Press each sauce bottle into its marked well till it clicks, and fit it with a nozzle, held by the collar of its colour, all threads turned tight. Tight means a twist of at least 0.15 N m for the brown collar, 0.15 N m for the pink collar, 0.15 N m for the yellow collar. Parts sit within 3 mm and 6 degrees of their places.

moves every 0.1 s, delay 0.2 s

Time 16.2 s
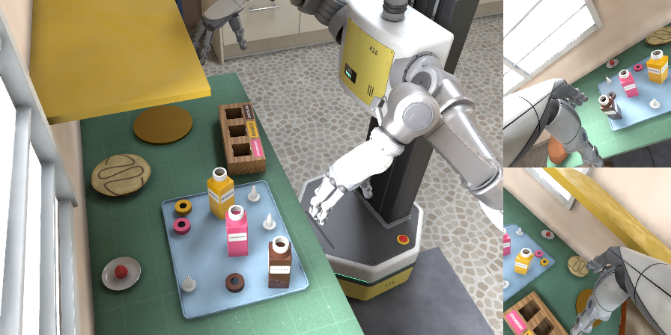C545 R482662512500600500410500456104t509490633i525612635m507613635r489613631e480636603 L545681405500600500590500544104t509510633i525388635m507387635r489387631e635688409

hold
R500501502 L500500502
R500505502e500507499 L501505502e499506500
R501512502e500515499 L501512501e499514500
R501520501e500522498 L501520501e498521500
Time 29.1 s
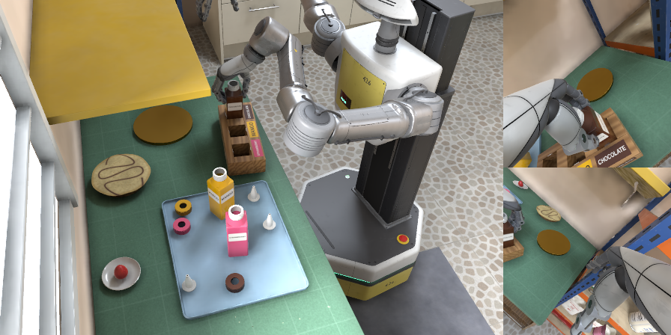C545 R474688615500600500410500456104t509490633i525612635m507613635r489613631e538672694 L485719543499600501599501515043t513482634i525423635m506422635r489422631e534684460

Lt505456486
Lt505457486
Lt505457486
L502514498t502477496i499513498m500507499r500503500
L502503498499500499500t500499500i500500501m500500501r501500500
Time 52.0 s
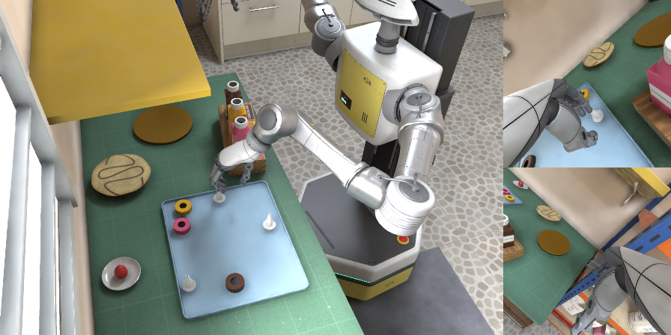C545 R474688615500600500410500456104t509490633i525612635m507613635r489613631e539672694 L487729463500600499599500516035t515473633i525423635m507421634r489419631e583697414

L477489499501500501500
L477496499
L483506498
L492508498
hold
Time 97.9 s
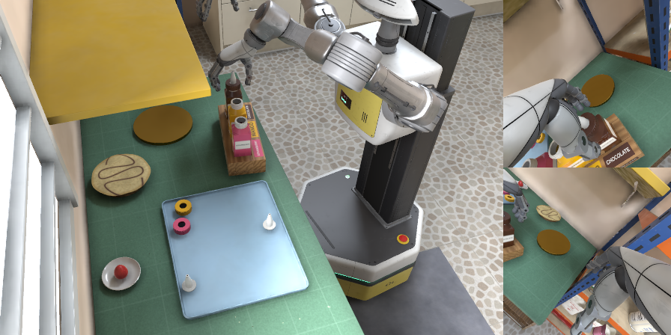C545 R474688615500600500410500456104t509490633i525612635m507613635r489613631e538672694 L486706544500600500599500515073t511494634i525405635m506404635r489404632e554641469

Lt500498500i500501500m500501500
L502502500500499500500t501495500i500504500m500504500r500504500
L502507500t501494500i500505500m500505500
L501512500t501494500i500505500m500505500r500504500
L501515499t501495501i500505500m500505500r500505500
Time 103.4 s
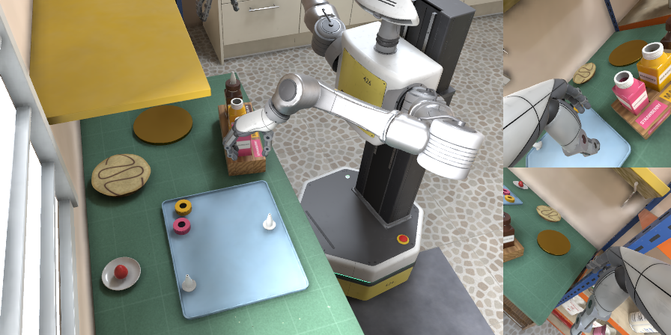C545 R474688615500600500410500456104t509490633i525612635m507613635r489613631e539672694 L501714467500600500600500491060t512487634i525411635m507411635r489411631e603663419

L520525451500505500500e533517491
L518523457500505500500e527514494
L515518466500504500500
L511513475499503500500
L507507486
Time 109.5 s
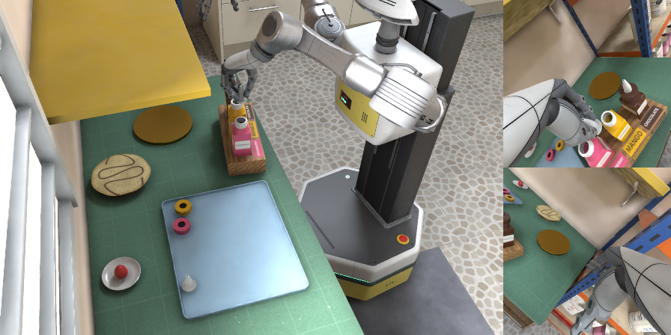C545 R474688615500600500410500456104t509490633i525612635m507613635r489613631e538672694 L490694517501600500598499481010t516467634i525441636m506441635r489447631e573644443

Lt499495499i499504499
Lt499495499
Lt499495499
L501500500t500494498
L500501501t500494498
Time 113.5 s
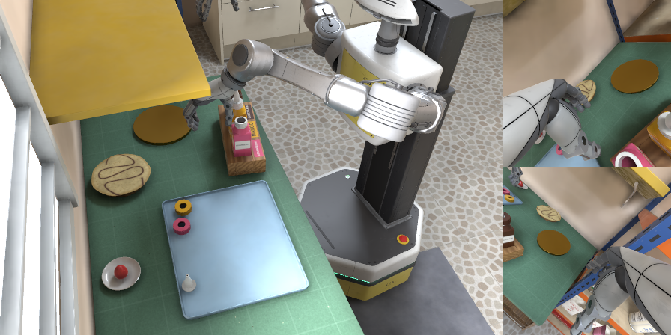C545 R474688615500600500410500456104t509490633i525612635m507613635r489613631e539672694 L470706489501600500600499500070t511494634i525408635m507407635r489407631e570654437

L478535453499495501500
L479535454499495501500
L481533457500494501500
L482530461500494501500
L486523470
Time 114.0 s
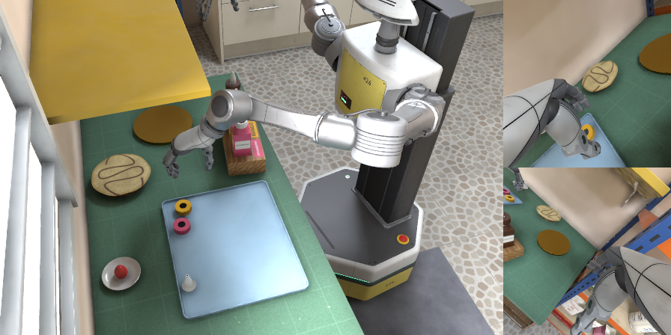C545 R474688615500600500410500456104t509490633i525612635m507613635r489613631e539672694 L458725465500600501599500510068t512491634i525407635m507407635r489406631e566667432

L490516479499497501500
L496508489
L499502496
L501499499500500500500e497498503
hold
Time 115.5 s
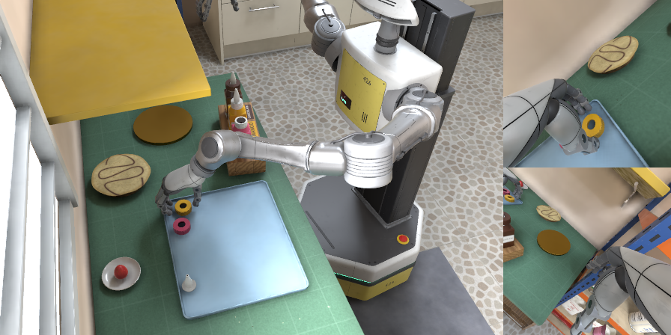C545 R474688615500600500410500456104t509490633i525612635m507613635r489613631e539672694 L453743455500600500599500515049t513483634i525418635m506417635r489416631e562678430

Lt501496500i500504500m500505500r500505500
Lt501496500i500504500m500505500r500505500
Lt501496500i500504500m500505500r500505500
Lt500500501i500499500m500501500r500505500
Lt500495500i500501500
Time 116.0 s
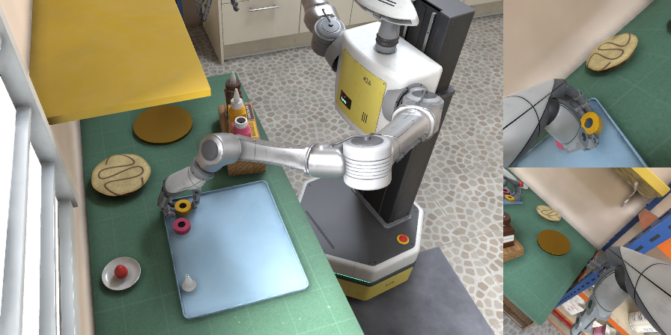C545 R474688615500600500410500456104t509490633i525612635m507613635r489613631e539672694 L453743455500600500599500515039t514479634i525424635m506424636r489424631e562678430

Lt501490498i499503499m500501499r500502500
Lt501488498i499506499m500503499
Lt500491498i499505499
L502493500t500493499i500506499m500505499r500502500
L502486500t500494499i500505499
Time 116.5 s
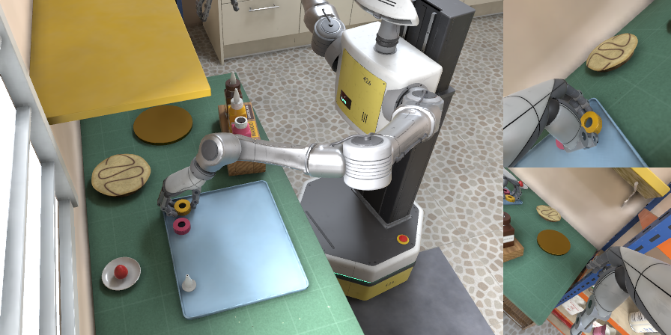C545 R474688615500600500410500456104t509490633i525612635m507613635r489613631e539672694 L453743455500600500599500515038t514477634i525423635m506423635r489428631e562678430

L501476500t500495499m500504499e501486505
L502468501500499500500t500495499i499503499
L507462510500494500500t500494499i499503500m500503499
L513461521500488500500t500495499i500502500
L518460531500481500500t500495499
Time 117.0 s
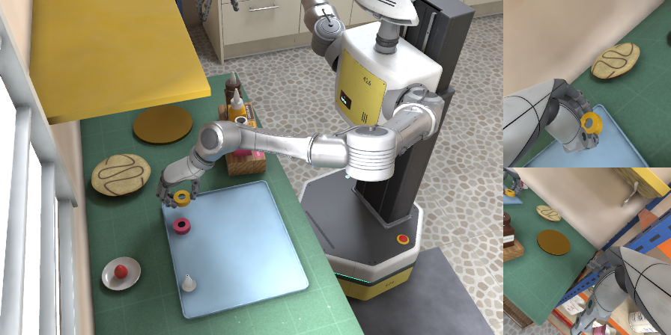C545 R474688615500600500410500456104t509490633i525612635m507613635r489613631e539672694 L454731456500600500598500518038t514479634i525424635m506424635r489430631e564671431

L521459537500475500500t500495500m500502500e497466522
L523460542500473500500t500495500e494463529
L525461545500472500500t500495500e492463534
L526462547500472499500t500495499e490464539
L527463548500472499500t500495499e489465544
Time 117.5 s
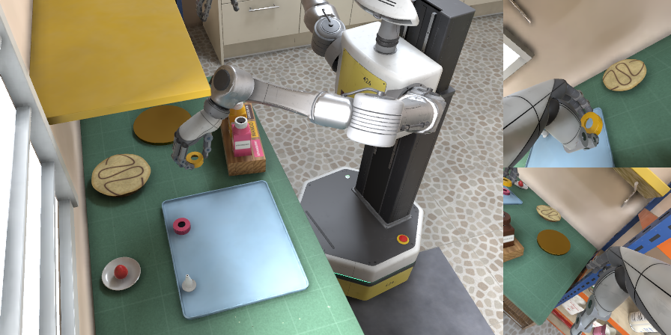C545 R474688615500600500410500456104t509490633i525612635m507613635r489613631e539673694 L465710476498600500582501558038t514479634i525424635m506424636r489430631e564653443

L527464549500472499500t500495499e489467548
L527467549500473499500t500495499e490469551
L527470549500473499500t500495499
L527474548500472499500
L525481545500472499500e494477558
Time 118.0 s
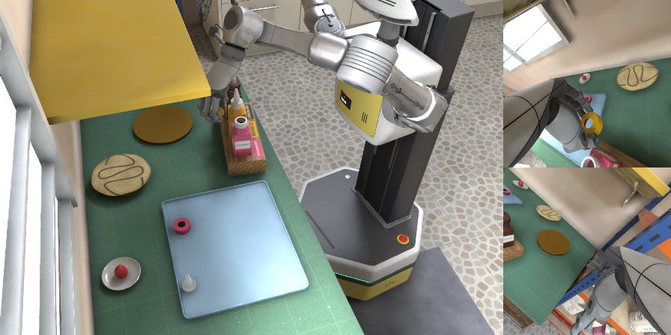C545 R474688615500600500410500456104t509490633i525612635m507613635r489613631e538673694 L478693500498600500544500590038t514478634i525424635m506424636r489430631e561636466

L522490541500474498500e501475564
L518499533500479499500e504480557
L513506524500486500500e500491538
L508506511500493500500e497499518
hold
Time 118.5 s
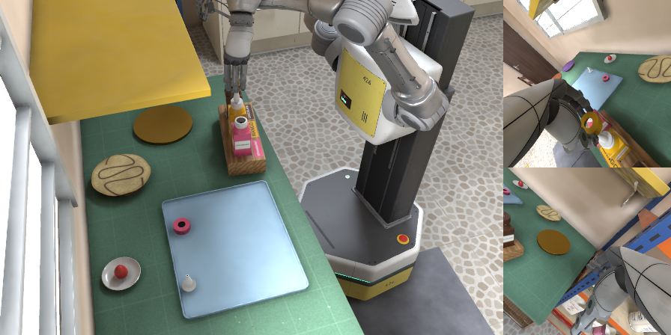C545 R475688616500600500410500456104t509490633i525612635m507613635r489613631e538672694 L489689520499600500505500600038t514479634i525424635m506424636r489430631e562626493

hold
hold
L501502502500500500500
L501506503
L501512502
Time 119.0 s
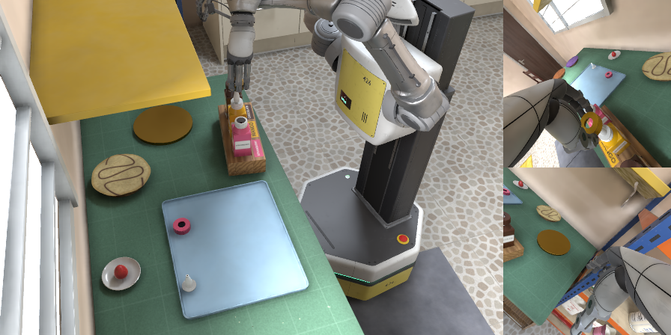C545 R474688615500600500410500456104t509490633i525612635m507613635r489613631e538672694 L489690521499600500503500600038t514478634i525424635m506424636r489430631e561626494

L501516500
L501519499
L502519499
L502515500
L502511500
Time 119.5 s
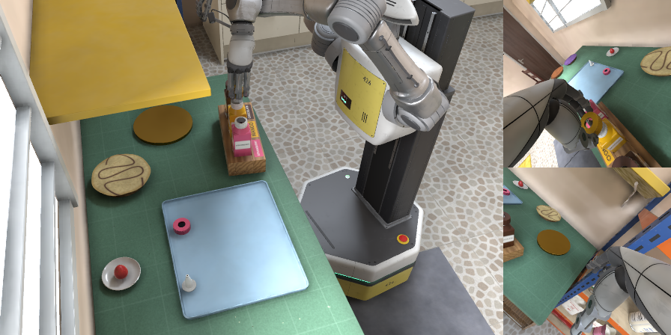C545 R474688615500600500410500456104t509490633i525612635m507613635r489613631e538672694 L489699521499600500503500600038t514478634i525424635m506424636r489430631e559628494

L501508499
L501506499
L502505499
L502504500
hold
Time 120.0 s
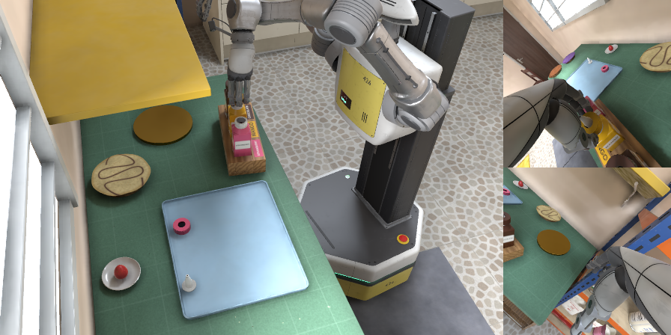C545 R474688615500600500410500456104t509490633i525612635m507613635r489613631e538672694 L489704521499600500503500600038t514479634i525424635m506424636r489430631e557629493

hold
hold
L501501499501506500500
L501501499501514500500t500496500i499501500m500502499
L501501499501529500500e509497477
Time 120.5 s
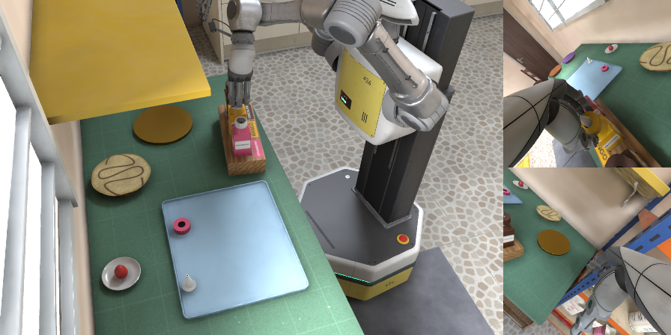C545 R474688615500600500410500456104t509490633i525612635m507613635r489613631e538672694 L489704521499600500506500600038t514479634i525424635m506424636r489430631e557629493

L501501499500543500500t500496500
L501500499500551500500
L501500499501553500500
L501499500501553500500e516516444
L501498500501553501500m500502500
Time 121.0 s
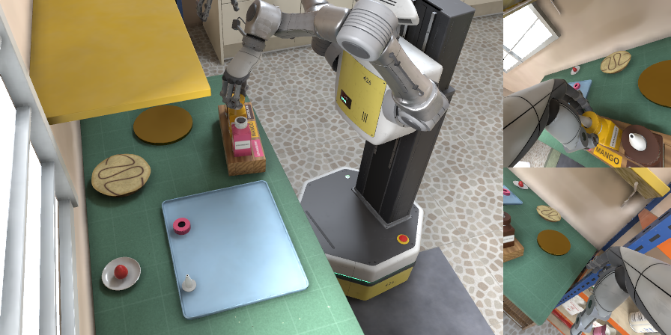C545 R474688615500600500410500456104t509490633i525612635m507613635r489613631e538672694 L489705521501600500571500570039t514479634i525423636m506424635r489430631e564630472

L501498501501553501500
L501499501501552500500e511529452
L501499501501552500500
L501499501502552500500
L502499501502552500500
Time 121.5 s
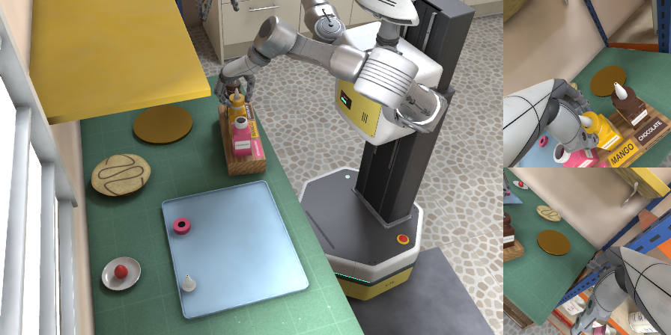C545 R474688615500600500410500456104t509490633i525612635m507613635r489613631e538672694 L489705521501600499599499483039t514479634i525424635m506424636r489430631e570643447

L502499501502552501500
L502499501501552501500e477540487
L502500500501552500500
L502500500500553500500
L501500500501552500500e460536516
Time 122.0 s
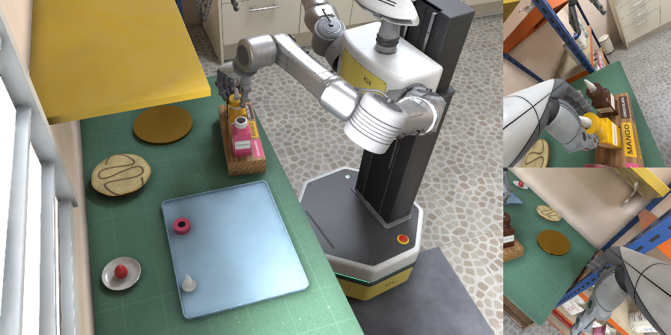C545 R474688615500600500410500456104t509490633i525612635m507613635r489613631e539672694 L489705522500600500544500410039t514480634i524425635m506424636r489430631e561663438

L501500500500545499500
L501500500500535499500
L502501500500520499500
L502500500499508499500
hold
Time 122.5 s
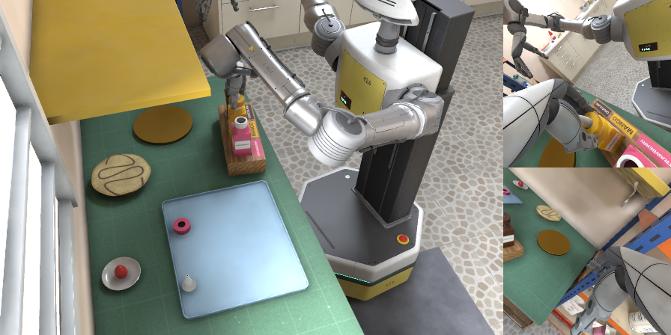C545 R474688615500600500410500456104t509490633i525612635m507613635r489613631e539672694 L489705522500600502477502403039t514480634i525425635m506425635r489430631e546675446

L502500500499500500500
hold
L501500500
Lt501497500
L501500500500499500500t500499500
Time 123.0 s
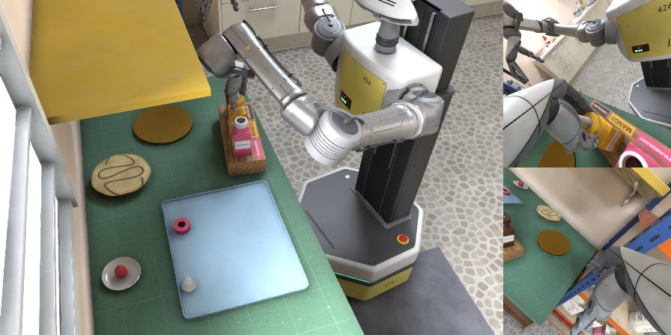C545 R474688615500600500410500456104t509490633i525612635m507613635r489613631e539672694 L490705521500600501475501403039t514480634i525425635m506425635r489430631e546675446

L501500499500498500500t500501500i500499500m500499500
L501500498500497500500r500499500
L501500497500495500500t500501500i500498500m500498500r500498500
L501499498500489500500t500501500r500498500e508494494
L502499499500481500500t499503500i500497500m500497500r500496500
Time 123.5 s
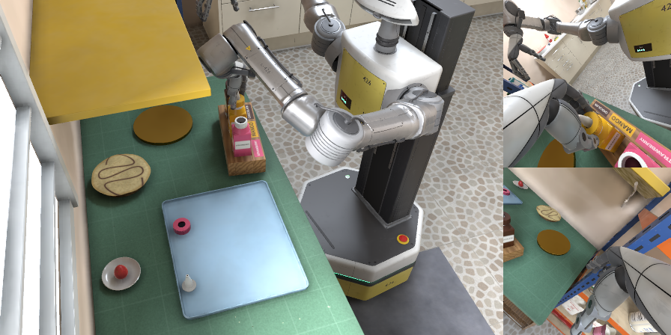C545 R474688615500600500410500456104t509490633i525612635m507613635r489613631e539672694 L489705521501600501479501402042t513481634i525423635m506423636r489429631e547675445

L502498500499466500500i500496500m500496500r500496500
L502499500499452500500t500501500m500497500e537469482
L503498500500445501500t500499500m500497500r500495500
L503498500500444501500t500498500i500499500r500493500
L501498500500445501500
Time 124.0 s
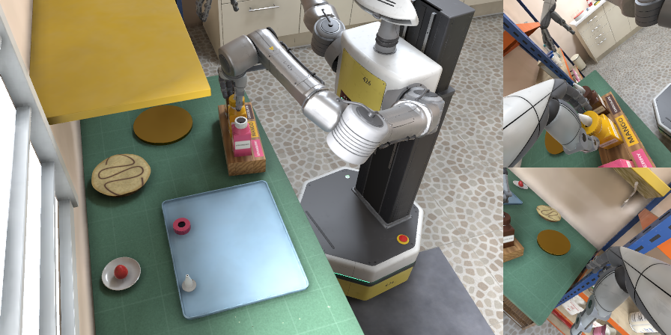C545 R474688615500600500410500456104t509490633i525612635m507613635r489613631e539672694 L489705521501600499545499411048t513483635i525418635m506419636r489423631e561662438

L500499500500445501500e522455520
L501499500500445502500t500499500
L501499500499444502500
L501498500499443501500e493466545
L501499500499443501500
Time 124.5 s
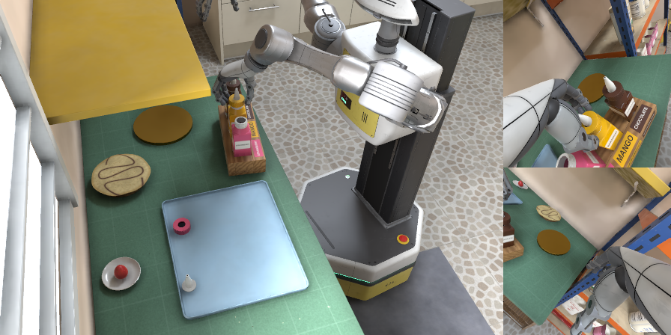C545 R474688615500600500410500456104t509490633i525612635m507613635r489613631e538672694 L489705521502600501599499489047t513481635i525418635m506417636r489417631e571641449

L501499500499443501500e485472560
L501499500498443500500
L502498501498443500500
L502499501498443500500e478492564
L501499500498443499500
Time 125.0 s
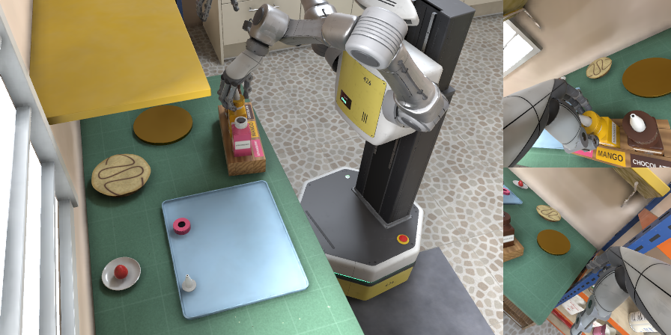C545 R474688615500600500410500456104t509490633i525612635m507613635r489613631e538673694 L489705521500600502560498580047t513481635i525418635m506417636r489417631e564628478

L501499500498444499500
L501499500499451499500e479511543
L501499499499460499500e487507541
L502499499499476499500
L502499500499491500500
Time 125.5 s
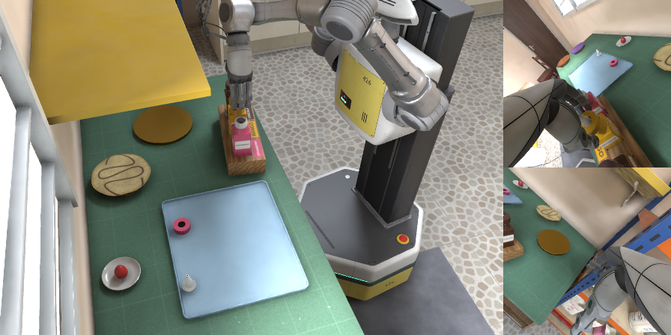C545 R474688615500600500410500456104t509490633i525612635m507613635r489613631e538672694 L489705521500600501474499596047t513481635i525418635m506417636r489417631e555630502

hold
hold
L502499500500501500500t500497500i500502500m500502500r500501500
L502499500500502500500t501494500i500505500m500505500r500505500
L502499500500503500500t501494500i500505500m500506500
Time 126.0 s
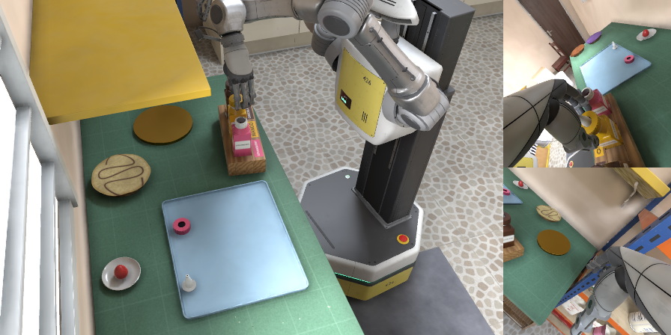C545 R474688615500600500410500456104t509490633i525612635m507613635r489613631e538672694 L489705521500600500466500594046t513481635i525418635m506418636r489418631e555630505

L501499500500504500500t501494500i500505500m500506500r500505500e501499503
L501499500500507500500t500497499i500501499m500501499r500506500e502499501
L502499500500510500500t500497499i500501499
L502499500500519500500t500497499
L502499500500529501500i500502500
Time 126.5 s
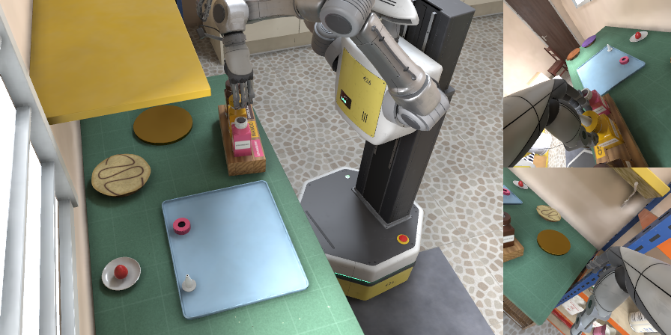C545 R474688615500600500410500456104t509490633i525612635m507613635r489613631e538672694 L489705521501600500476500597039t514477634i525421635m506421635r489426631e556629504

L502499500501541501500m500502500
L502499500501549501500e520491461
L502499499501553500500
L502499499500554500500
L501499499501554501500e517510441
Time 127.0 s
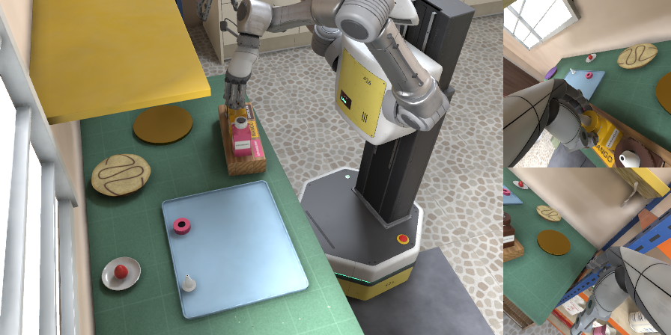C545 R475688615500600500410500456104t509490633i525612635m507613635r489613631e538672694 L489705521501600500549500587039t514477634i525421635m506421636r489427631e565625487

L501499499502553501500
L501499499502553500500
L501499499501554500500e510528444
L501499499501554500500
L501499500502554500500
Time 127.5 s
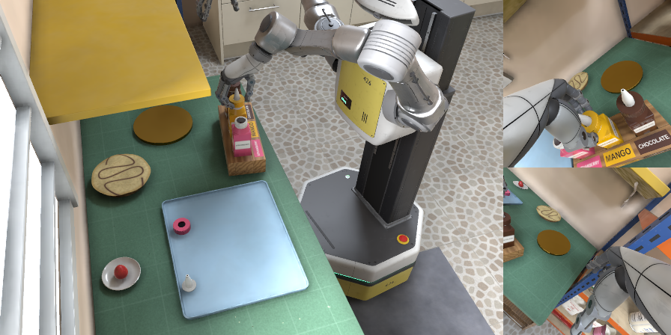C545 R474688615500600500410500456104t509490633i525612635m507613635r489613631e538672694 L489705521501600499600499508039t514477634i525421635m506421636r489427631e572634456

L501499500502553500500
L501499499502553500500
L501499499501553500500
L501500499501554499500e465549490
L501500499501554498500
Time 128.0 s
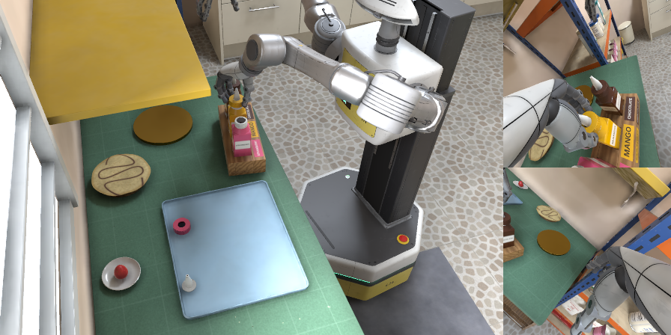C545 R474688615500600500410500456104t509490633i525612635m507613635r489613631e539672694 L490705521499600499562499422039t514477634i525422635m506421636r489427631e567654439

L501500500501553498500e456542513
L501500500501546498500
L501500500501537498500e469520522
L501500500501521499500
L501500500500508499500
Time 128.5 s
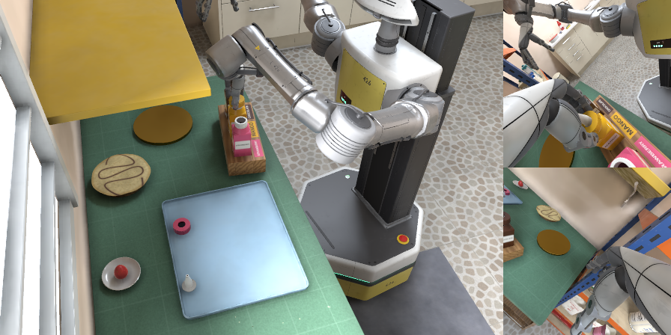C545 R474688615500600500410500456104t509490633i525612635m507613635r489613631e539672694 L489705521499600500482500402039t514477634i525422635m506421636r489427631e549672445

hold
hold
hold
hold
L502499500500499500500t500499500i500501500m500501500
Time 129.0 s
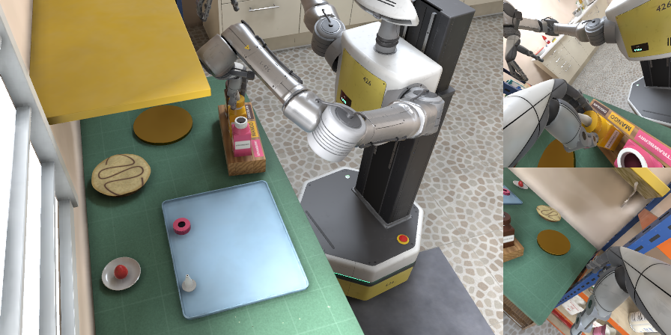C545 R474688615500600500410500456104t509490633i525612635m507613635r489613631e538673694 L489705521500600500475500403039t514477634i525422635m506422636r489427631e547672446

L502499500500497500500t500499500i500500501m500500501
L502499500500492500500t500501500i500499500m500499500r500499500
L502500500500486500500
L502499500500471500500t500501500i500498500m500498500r500498500
L502498500500457500500t500501500i500498500m500498500r500498500e534473482
L503498499500450500500t500503500i500497500m500497500r500497500
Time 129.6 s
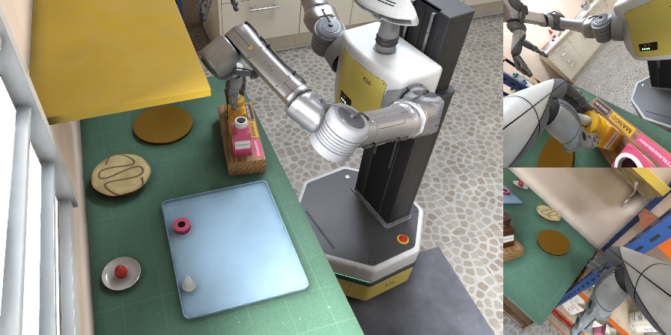C545 R474688615500600500410500456104t509490633i525612635m507613635r489613631e538673694 L489706521501600500491500400041t514479634i525421635m506421636r489426631e552670442

L503498500500448501500r500496500
L501499500500448501500t500502500r500494500e536452508
L501499500500448501500r500494500
L501498500500448501500
L501498499500448501500t500499500
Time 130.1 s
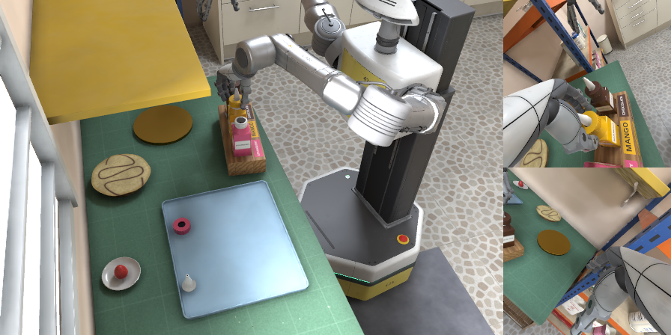C545 R474688615500600500410500456104t509490633i525612635m507613635r489613631e539672694 L489706521502600500573499432047t513481634i525418635m506418636r489420631e571647443

L501499499499448501500e502466538
L501499500499448501500
L501499500499448501500e491471552
L501499500499448501500
L501499500498448500500
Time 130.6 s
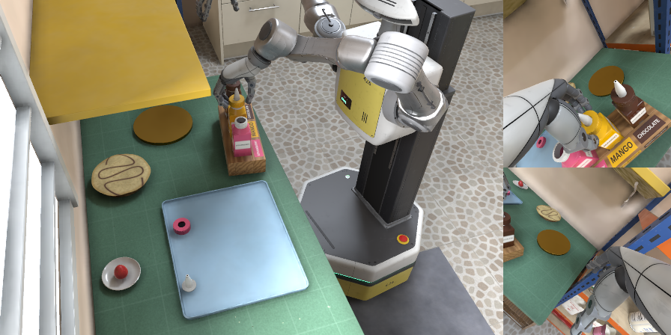C545 R474688615500600500410500456104t509490633i525612635m507613635r489613631e538672694 L489705521501600501598498518047t513481634i525418635m506418636r489417631e573629463

L501499500498448500500e482487563
L501499500498448500500
L502498500498448500500
L502499500499448499500e477507553
L501499500499449499500
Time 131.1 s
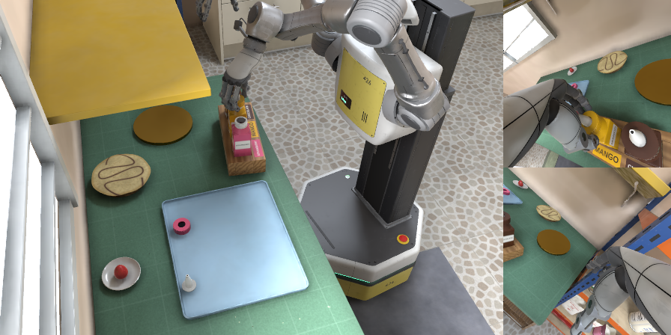C545 R474688615500600500410500456104t509490633i525612635m507613635r489613631e538672694 L489705521500600501543499590047t513481634i525418635m506418636r489417631e565624492

L501499500499456499500
L501499499499465499500
L502499499499480499500
hold
hold
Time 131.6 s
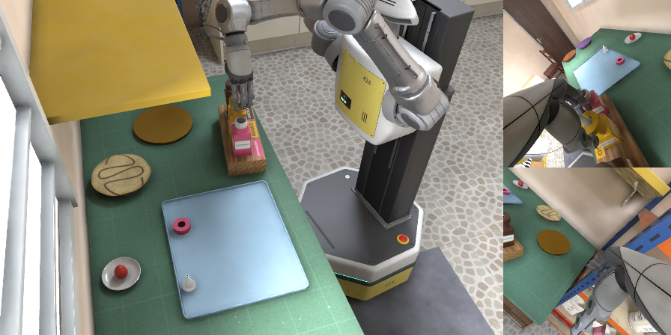C545 R474688615500600500410500456104t509490633i525612635m507613635r489613631e538672694 L489705521500600501468499595047t513481634i525418635m506418636r489417631e556629507

L501500500500500500500
Lt500498500i500502500m500503500r500502500
L501499499500501500500t501494500i500505500m500506500r500505500
L501499499500502500500i500505500r500505500
L502499500500503500500t501495500i500505500m500506500r500505500
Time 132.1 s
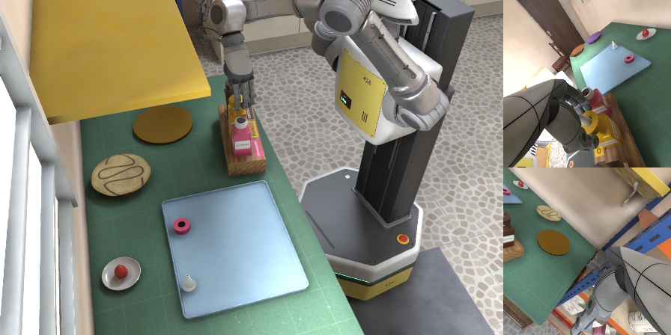C545 R474688615500600500410500456104t509490633i525612635m507613635r489613631e538672694 L489705521501600500466500594044t514480634i525419635m506419636r489418631e556629507

L502499500500504500500t500499500i500501500m500502499r500505500
L501499500500506500500t500497499i499502500r500505500
L501499500500510501500
L502499500500519501500
L503499500500530500500
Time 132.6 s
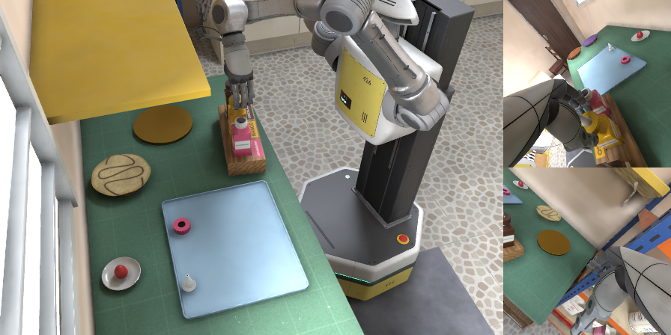C545 R474688615500600500410500456104t509490633i525612635m507613635r489613631e538672694 L489705521501600500474500597039t514477634i525422636m506422636r489427631e557628506

L502499500501541500500e518489474
L502499500501549500500
L502499500501553501500
L502499500501554501500
L502499499501554501500t500498500i500502499e517508440
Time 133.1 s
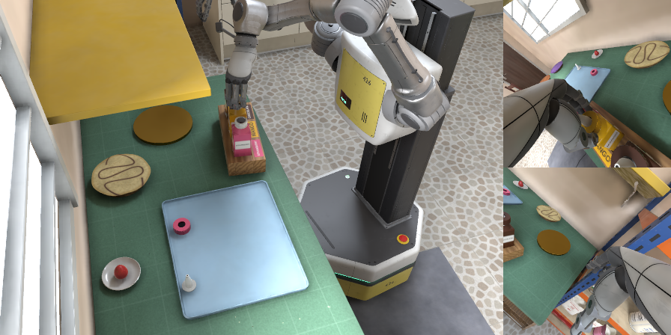C545 R474688615500600500410500456104t509490633i525612635m507613635r489613631e538673694 L489705521501600500540500592039t514477634i524421636m506422636r489428631e566623489

L501499499501554500500t500498500
L501499499501554500500t500497500e513522439
L501499499502554500500t500497500
L501499499502554500500e507531449
L501499499502554500500
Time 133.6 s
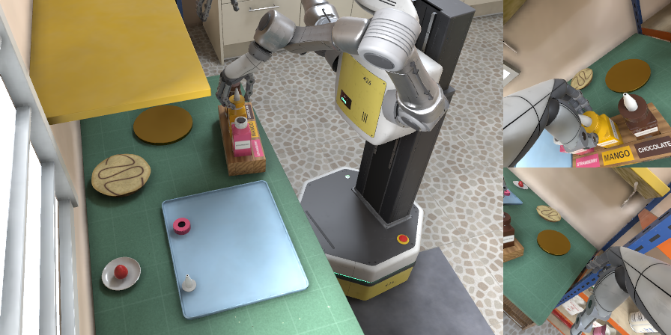C545 R474688615500600500410500456104t509490633i525612635m507613635r489613631e538672694 L489706521501600499598499518039t514477634i525422635m506422635r489428631e573632458

L502499500502553501500
L502499500502552501500
L501499499501552500500
L501500499501553499500
L501500499501554499500e459548499
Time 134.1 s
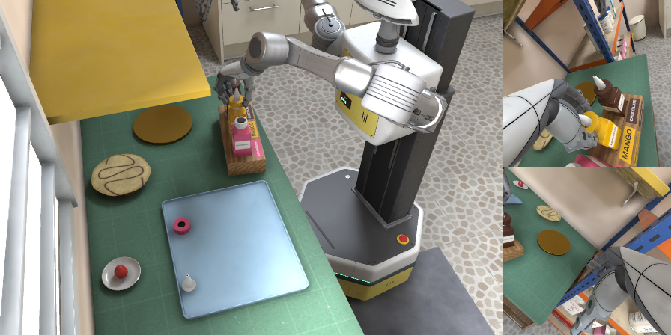C545 R474688615500600500410500456104t509490633i525612635m507613635r489613631e539672694 L490705521500600499571500429039t514478634i525422635m506422635r489428631e568652440

L501500499501553499500
L501500500501547499500t499497499
L501500499501538499500t499497499e467522521
L501500499500523499500t499497499
Lt499497500
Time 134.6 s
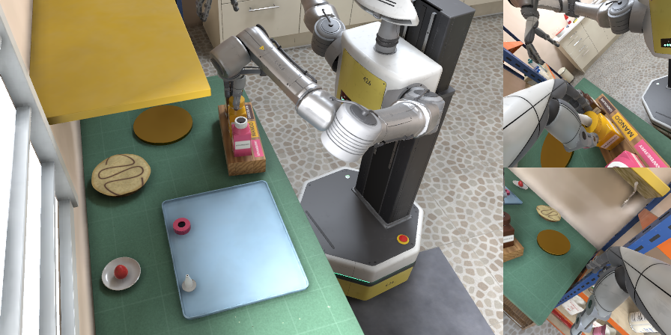C545 R474688615500600500410500456104t509490633i525612635m507613635r489613631e539673694 L489706521499600500488500401039t514477634i525422635m506422635r489428631e550671445

Lt499497500
L501499500500500499500t499497500
L501499500t499497499
Lt499498499i500501500m500501500
L501499500500499500500t500499500
